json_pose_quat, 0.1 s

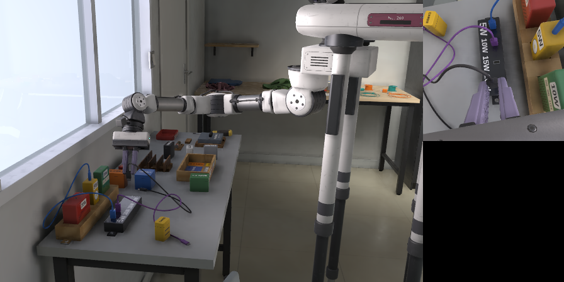R 687 379 941, -22 49 -84, 91 42 0, 15. Base. Camera -95 1400 1400, 42 -86 -27, -90 -44 1
{"arm": {"position": [0.687, 0.379, 0.941], "rotation": [0.237, -0.517, -0.808, -0.154], "gripper": 0.015}, "base": [0.000, 0.000, 0.000]}

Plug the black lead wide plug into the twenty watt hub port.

{"arm": {"position": [0.686, 0.383, 0.927], "rotation": [0.270, -0.535, -0.779, -0.186], "gripper": 0.000}}
